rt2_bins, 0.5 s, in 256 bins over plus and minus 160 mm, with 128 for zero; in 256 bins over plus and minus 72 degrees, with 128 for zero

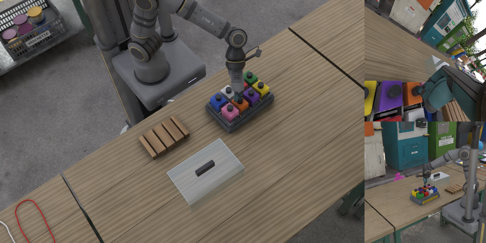R 423 148 111, 2 0 -100, 76 -65 1, 0, tips 18 37 68, 15 39 104, 5 37 63. Base. Camera 1025 -375 1285, -47 23 -85, 57 81 -10

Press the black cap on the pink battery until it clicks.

0 132 100 149 128 128 128 255 128 128 128 128 124 127 128 128 128 128 128 128
